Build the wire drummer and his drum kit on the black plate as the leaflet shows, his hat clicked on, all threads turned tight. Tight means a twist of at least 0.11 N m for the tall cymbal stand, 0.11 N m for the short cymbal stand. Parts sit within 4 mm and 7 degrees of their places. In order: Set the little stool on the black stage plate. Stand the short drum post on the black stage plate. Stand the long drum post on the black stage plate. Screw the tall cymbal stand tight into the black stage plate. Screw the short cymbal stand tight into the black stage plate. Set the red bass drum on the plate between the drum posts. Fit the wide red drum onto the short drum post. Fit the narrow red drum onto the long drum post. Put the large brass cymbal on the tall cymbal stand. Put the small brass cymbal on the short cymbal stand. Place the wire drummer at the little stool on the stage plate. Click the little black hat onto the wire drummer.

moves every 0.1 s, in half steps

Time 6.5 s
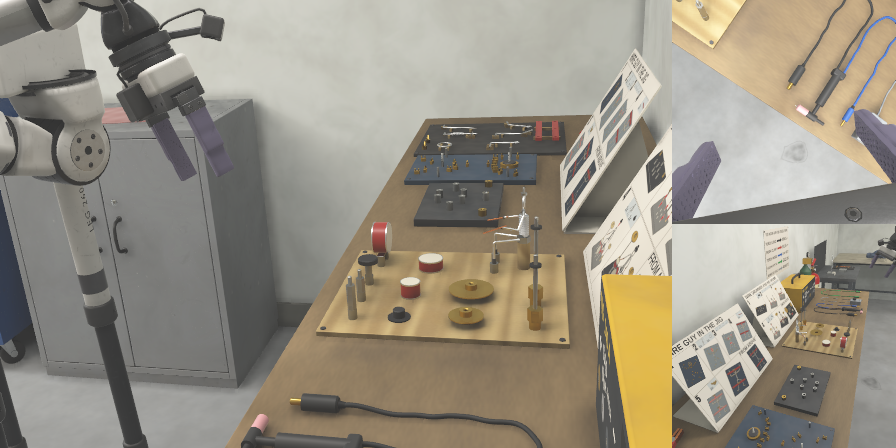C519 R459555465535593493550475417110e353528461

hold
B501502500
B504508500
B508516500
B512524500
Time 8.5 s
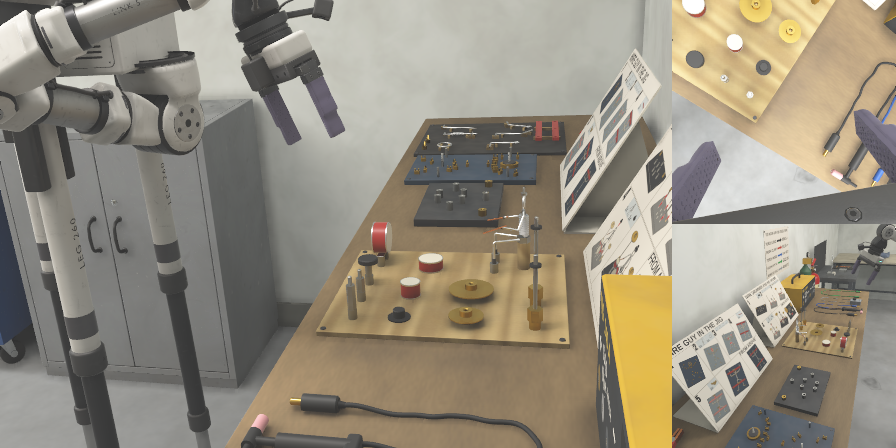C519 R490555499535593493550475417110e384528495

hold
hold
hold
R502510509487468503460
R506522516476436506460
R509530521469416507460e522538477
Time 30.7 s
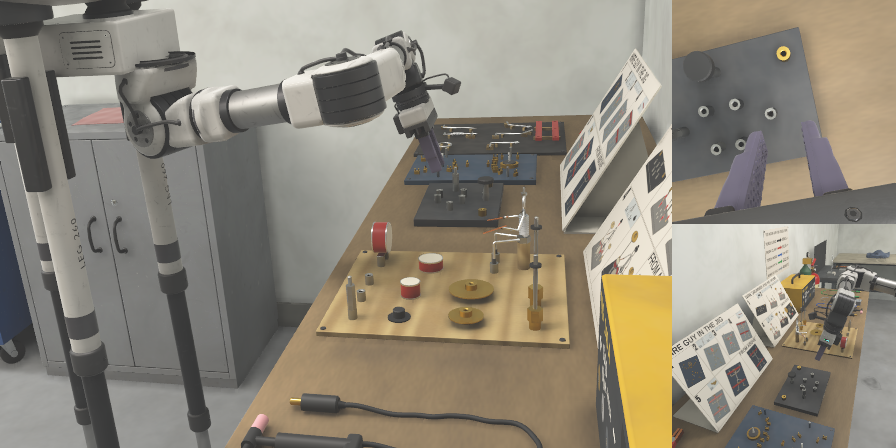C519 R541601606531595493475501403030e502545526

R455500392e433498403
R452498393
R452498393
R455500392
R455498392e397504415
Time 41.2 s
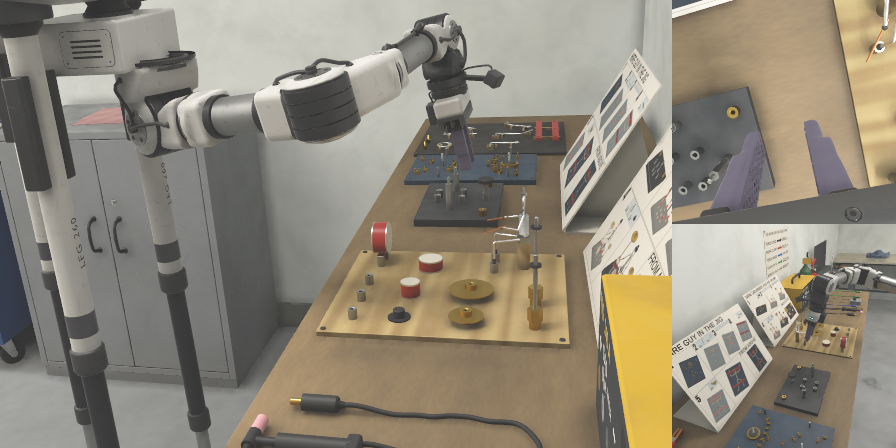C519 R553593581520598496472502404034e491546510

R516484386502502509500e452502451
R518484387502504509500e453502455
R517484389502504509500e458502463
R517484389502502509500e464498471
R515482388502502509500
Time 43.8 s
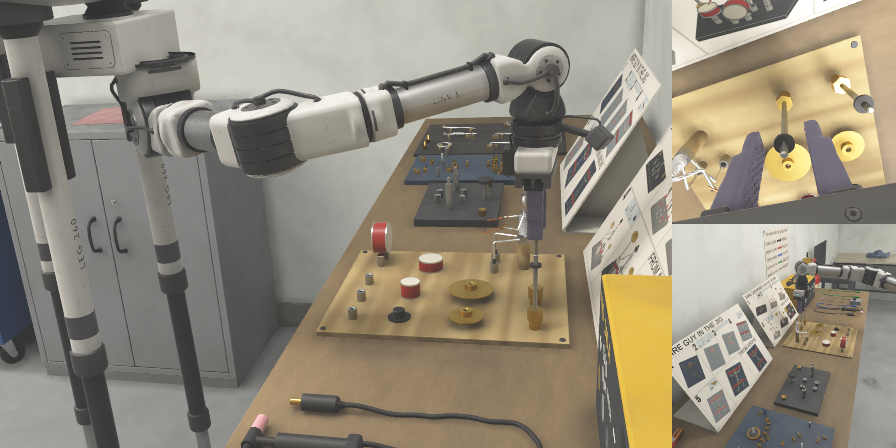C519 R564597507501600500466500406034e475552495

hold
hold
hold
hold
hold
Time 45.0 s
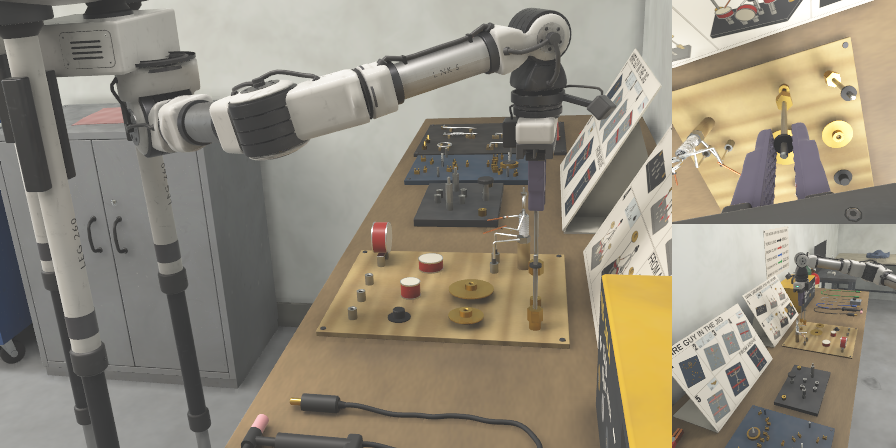C519 R564585507501600500470500405015e476545497

R501386523500488500500
R503396546500488500500
R503414571500486500500e522450534
R505440596500486500500
R506464611500488500500
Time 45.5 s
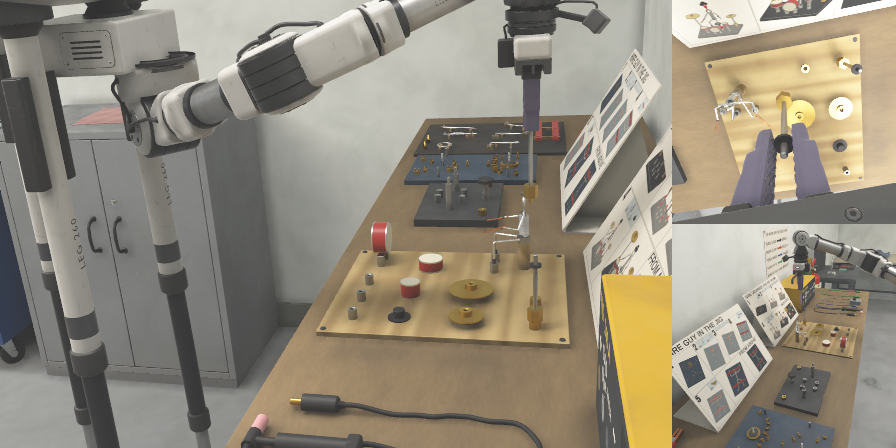C519 R565561520501600500480500402015e481533504

R506486617500488500500e533492533
R508496619500488500500e533494535
R508500619500486500500e536494540
R507500621500486500500e536496544
R507500621500486500500e539496551
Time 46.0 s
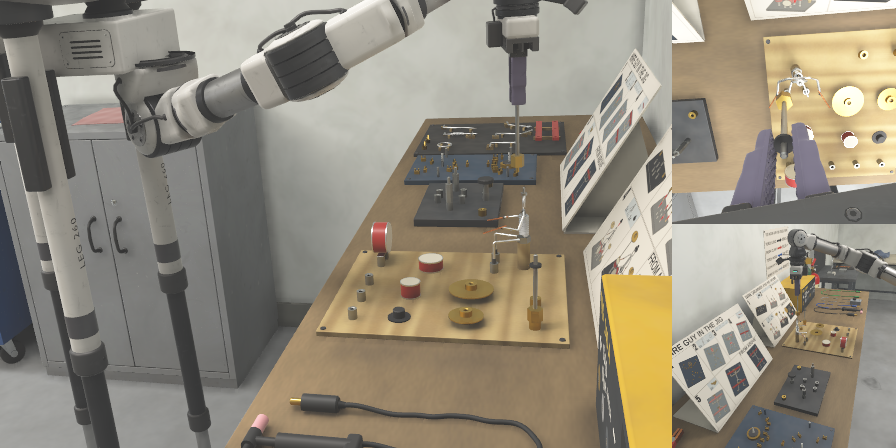C519 R567559550501600499492499400015e490531514

R507500621500488500500e540496555
R505500621500488500500e542496562
R505498621500488500500e539496565
R508498619502488500500e538496571
R508498619502488500500e537496577
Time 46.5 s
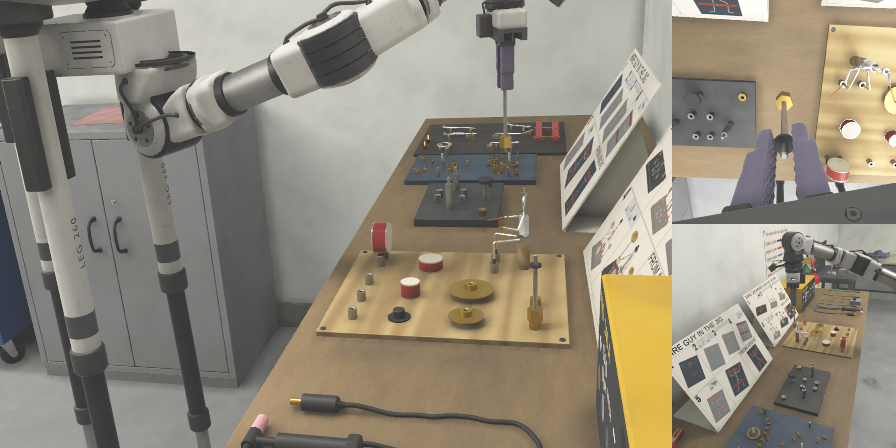C519 R569559581501600499502499400015e500530530

R507500621500486500500e533496582
R507502621500486500500e532498588
R507500621500488498500e529498592
R506500619500488498500e525500597
R505500621500486500500e517498605
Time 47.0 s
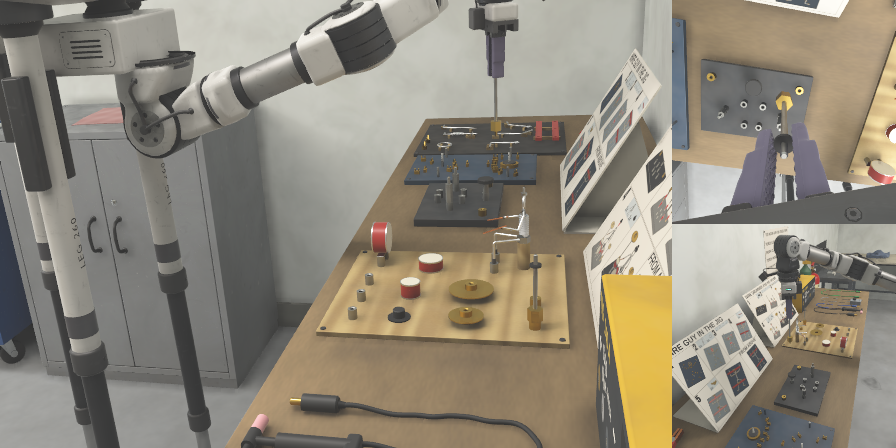C519 R571559611501600500513499401015e508529553

R505504621500486500500e512500610
R506518617500488498500e510508608
R506536611500488498500e505518598
R507566590500488500500e504532575
R506588569500488500500e507544547
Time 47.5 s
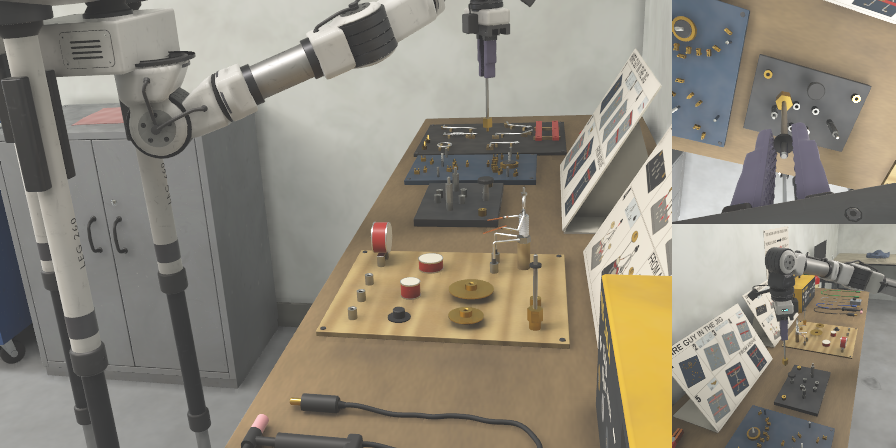C519 R573566639501600499525499403015e511532578

R504606540500488498500e514552510
R502608519500488498500e515554487
R501594504502490500500e512548478
R500568502502494500500e508532485
R500536500e504520491
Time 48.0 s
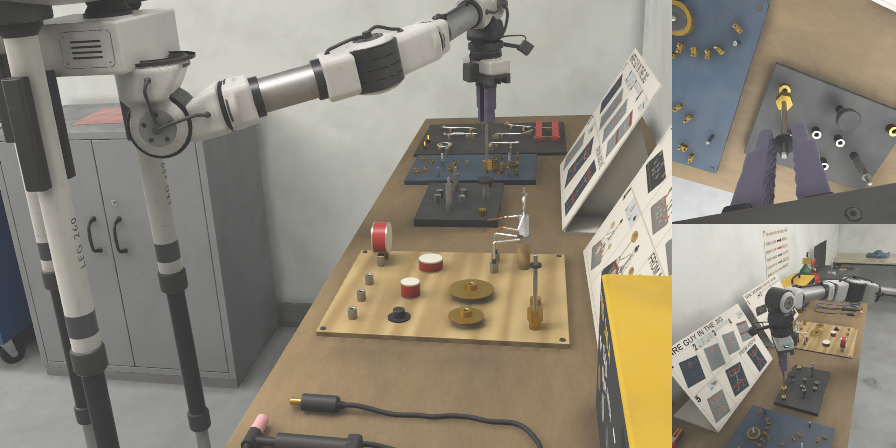C519 R573590645501600500533500406015e514544578

R498512500500498500500e502504499
R500500500
hold
hold
R502500500
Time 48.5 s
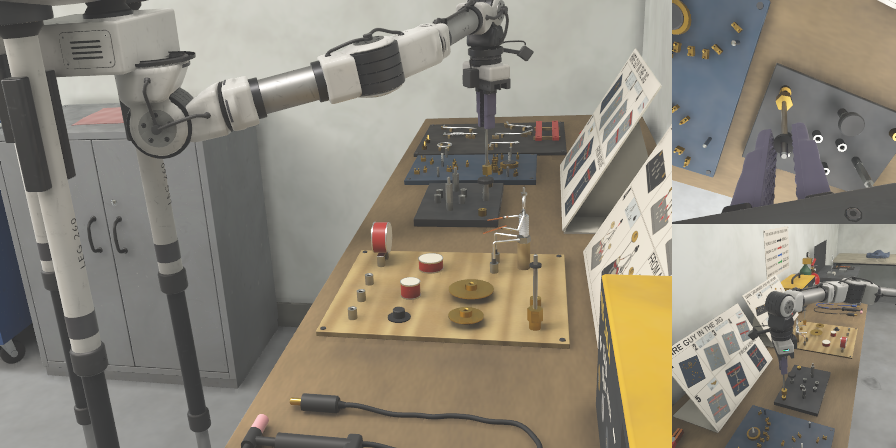C519 R573591645501600500534500406015e514545578

R504504499500502500500
R507508498
R504510499
R502510499
R500510500
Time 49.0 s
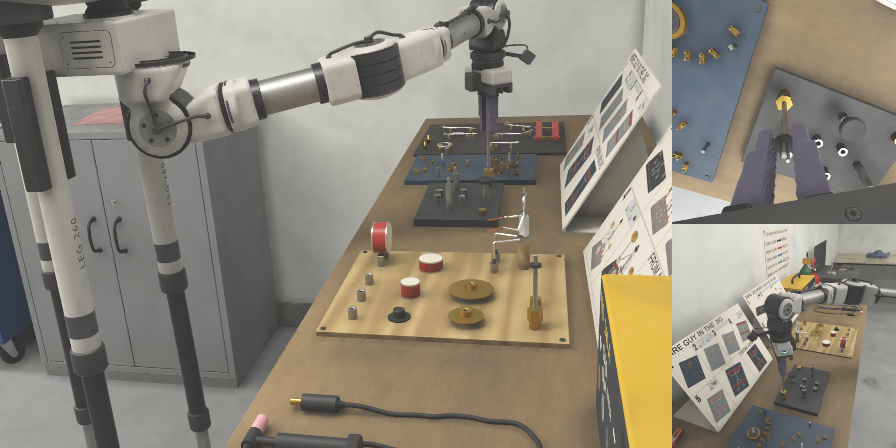C519 R574594644501600500533500406015e514546578

R500508500
R500504500
R500500500
hold
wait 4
R500500500500546500500
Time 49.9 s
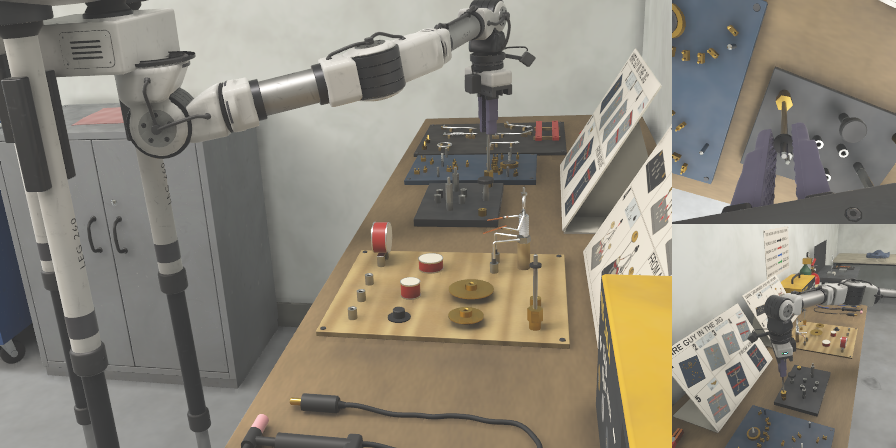C519 R574594644501600500532500405015e514546578

R500500500500592500500
R500500500500618500500e500498500
R500500500502618500500
R500500500502618500500e500494498
R502500500500618500500
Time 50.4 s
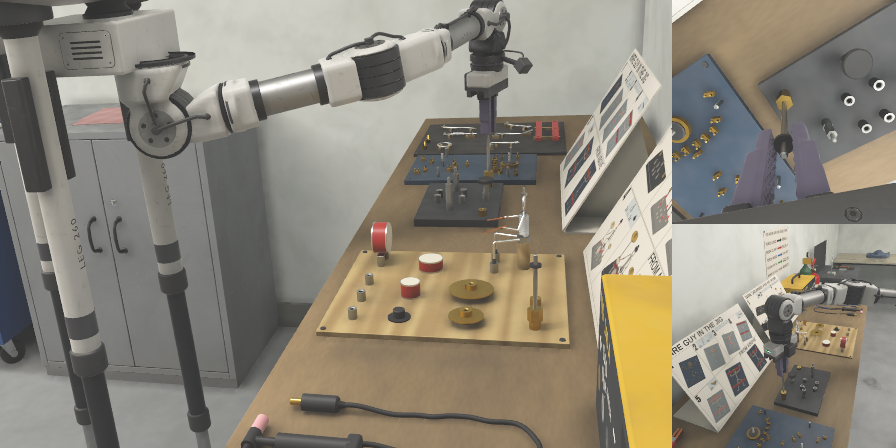C519 R574594644501600501437501422015e514546577

R502500500500620500500e500494502
R502500500500620500500
R502500500500620500500e500492502
R502500500500620500500
R502500500500620500500
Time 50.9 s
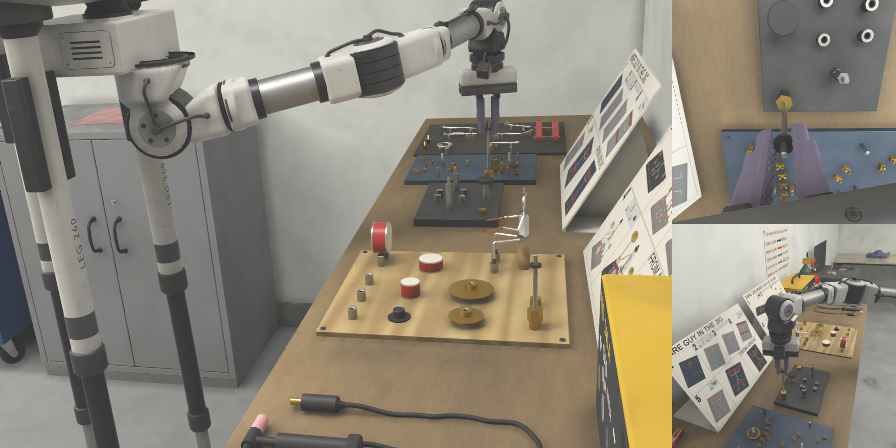C519 R574594644501600500401501514015e514545577

R502500500500618500500e498496500
R502500500500618500500
R502500500500620500500
R502500500500620500500e499492504
R502500500500620498500
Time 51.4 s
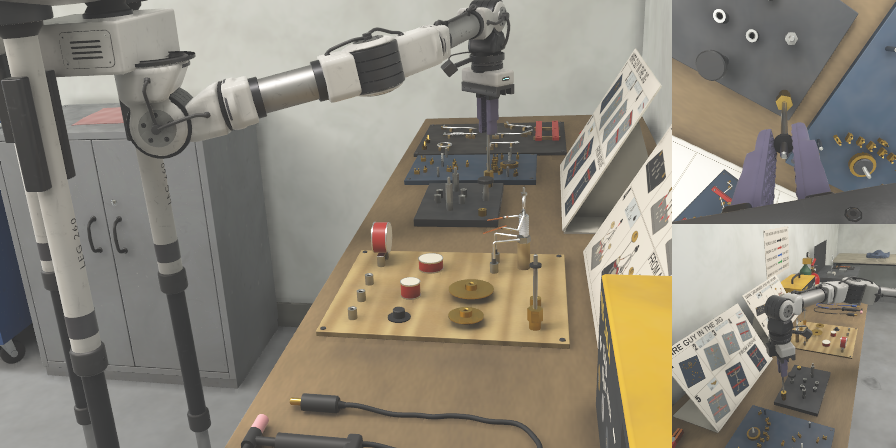C519 R574594644501600500461501592015e514545578

R504500501500620498500
R504500501500620500500e498498501
R502500500500620500500
R502500500500618498500e499494498
R502500500500618498500
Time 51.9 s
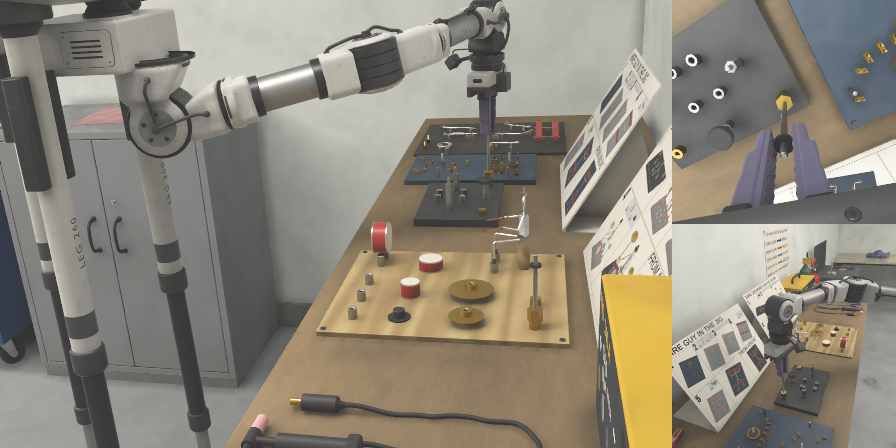C519 R574595644501600499559500580015e513543578

R502500500500620500500e498492501
R502500500500620500500
R502500500500620500500e498492501
R502500500500620500500
R502500500500612500500e498492501
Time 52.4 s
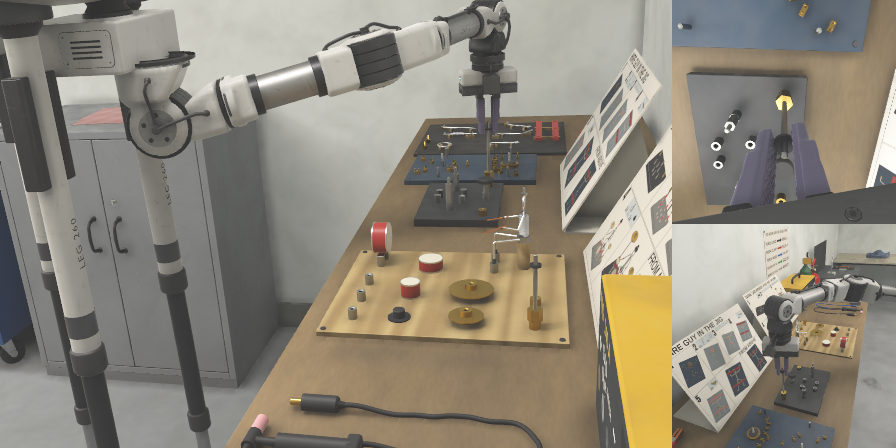C519 R574595644500600500599500490015e513542578

R502500500500574500500
hold
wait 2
R502500500500500500510
R500500498
hold
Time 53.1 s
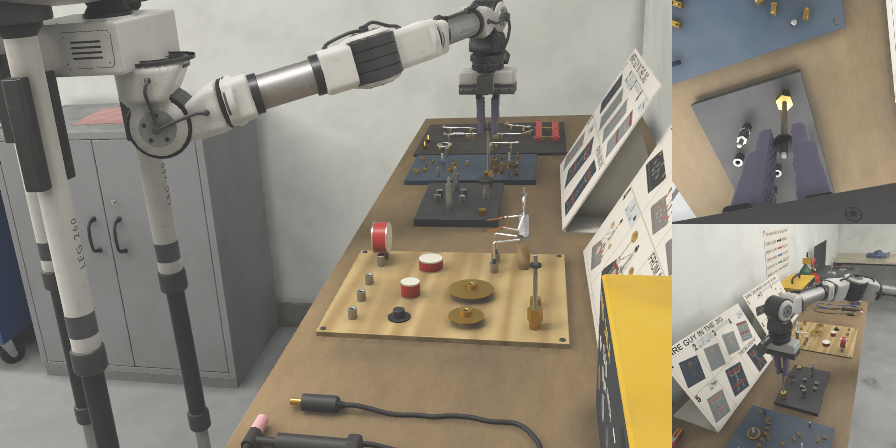C519 R574595644500600500594500467015e513541578

hold
hold
hold
R500502500500476500500
R500502500500434500500
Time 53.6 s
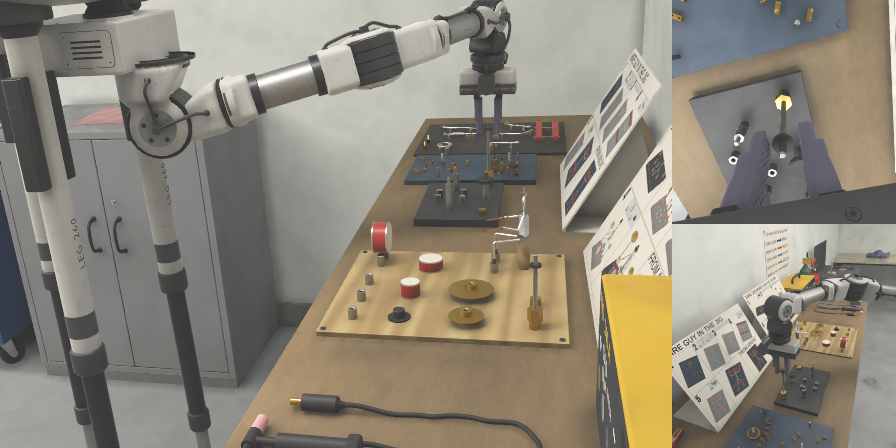C519 R574595644500600500597499478025e513542578

R500500500500402500500e500502500
R500498500500388500500
R500500500500386498500
R500502502500386500500e500502500
R500502500500388500500
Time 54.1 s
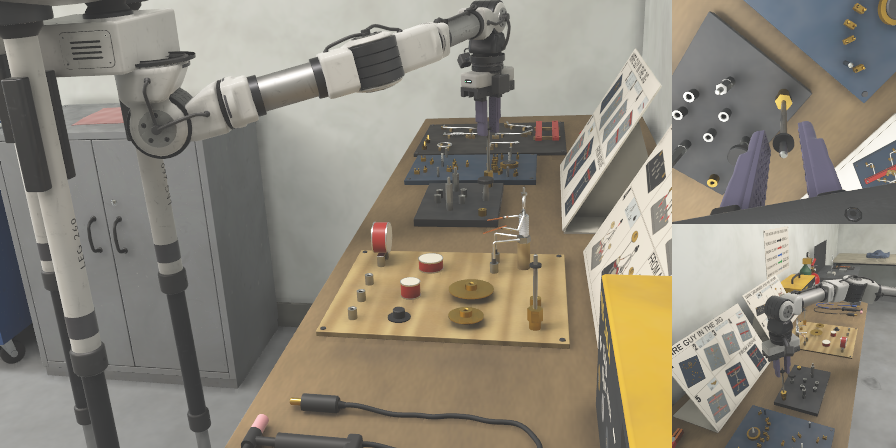C519 R574595644501600499574500567025e513543578

R500498502500388500500
R500500500500388500500
R500500500500386500500e500504498
R500500500500386500500
R500500500500386500500
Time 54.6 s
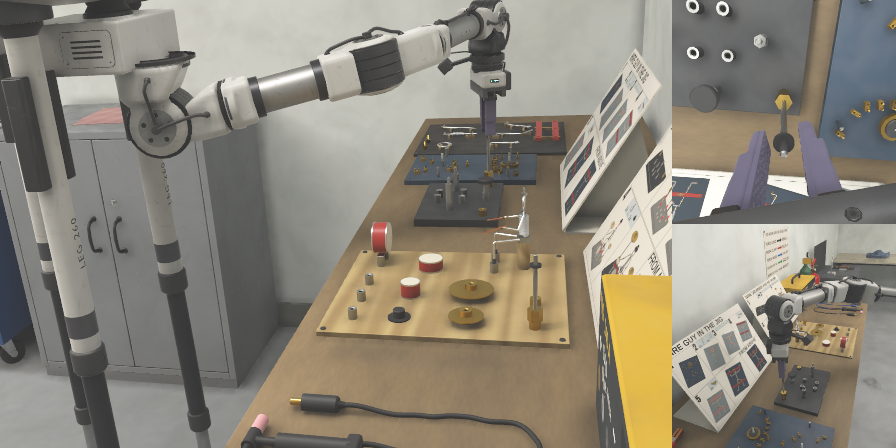C519 R574595644501600500485500599025e514544577

R500500500500388500500e500502500
R500502500500388500500
R500500500500386500500
R500500500500386500500e500502500
R500500500500386500500
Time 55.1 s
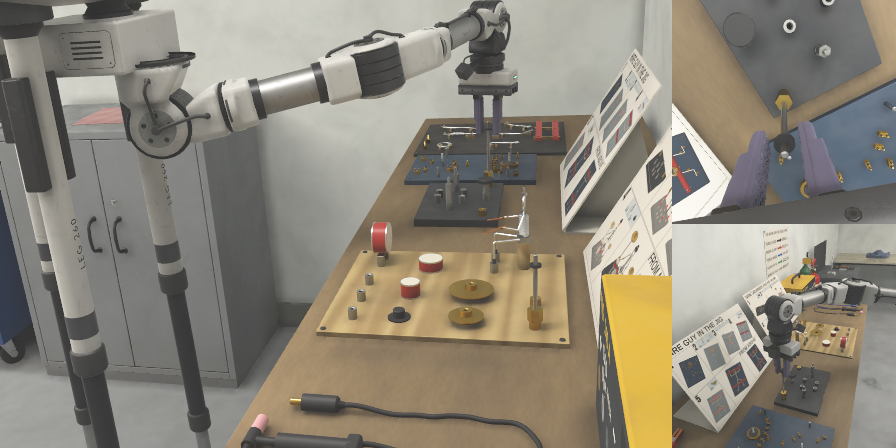C519 R574595644501600500410501543025e514545577

R500500500500388498500
R500500500500388500500e500504500
R500500500500388500500
R500498500500386500500
R500502500500386498500e502500500
